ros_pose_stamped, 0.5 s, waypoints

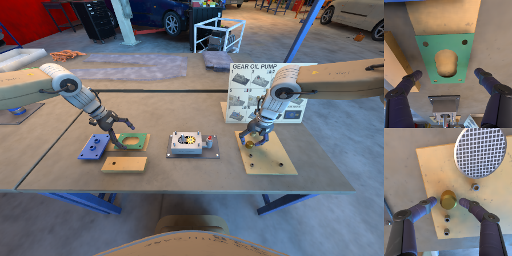R 448 -266 33, 0 0 -100, -16 -99 0, 41, tips 0 -29 146, 0 28 146. L 473 298 45, 0 -35 -94, 100 -1 0, 98, tips 0 58 146, 0 -57 147. Base. Head 0 48. Camera 108 1 517, 66 0 -75, 0 -100 0
right_pose: {position: {x: 0.4476, y: -0.2662, z: 0.0329}, orientation: {x: -0.997, y: 0.080, z: 0.000, w: 0.001}}
right_gripper: {position: 0.0406}
right_thumb: {thumb_x: 0.0000, thumb_y: -0.0288, thumb_z: 0.1457}
right_index: {index_x: 0.0000, index_y: 0.0284, index_z: 0.1462}
left_pose: {position: {x: 0.4734, y: 0.2980, z: 0.0447}, orientation: {x: 0.698, y: 0.694, z: -0.126, w: 0.126}}
left_gripper: {position: 0.0983}
left_thumb: {thumb_x: 0.0000, thumb_y: 0.0580, thumb_z: 0.1463}
left_index: {index_x: 0.0000, index_y: -0.0569, index_z: 0.1468}
base: {forward: 0.0000, left: 0.0000, turn_left: 0.000}
head: {pan: 0.002, tilt: 0.839}

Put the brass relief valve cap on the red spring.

right_pose: {position: {x: 0.4478, y: -0.2666, z: 0.0298}, orientation: {x: -0.997, y: 0.080, z: -0.001, w: 0.001}}
right_gripper: {position: 0.0363}
right_thumb: {thumb_x: 0.0000, thumb_y: -0.0248, thumb_z: 0.1457}
right_index: {index_x: 0.0000, index_y: 0.0244, index_z: 0.1462}
left_pose: {position: {x: 0.4733, y: 0.2981, z: 0.0448}, orientation: {x: 0.697, y: 0.694, z: -0.126, w: 0.126}}
left_gripper: {position: 0.0987}
left_thumb: {thumb_x: 0.0000, thumb_y: 0.0582, thumb_z: 0.1463}
left_index: {index_x: 0.0000, index_y: -0.0572, index_z: 0.1468}
